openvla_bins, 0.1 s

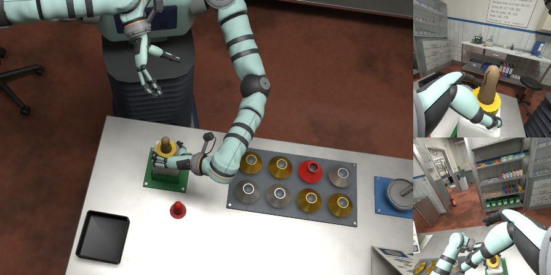R -94 -149 1085, 73 53 44, -44 85 -29, 81, tips 13 -10 103, 18 89 104, 3 90 105. L -117 35 1320, -42 -42 81, 88 -40 25, 69, tips 13 1 104, 18 -80 106, 3 -80 105. Camera 2186, 5 -43 -90

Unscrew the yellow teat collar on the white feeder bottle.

128 128 128 128 128 128 255 128 128 128 128 128 128 128 128 128 128 128 128 128 128 128 219 128 128 128 128 128 128 128 128 128
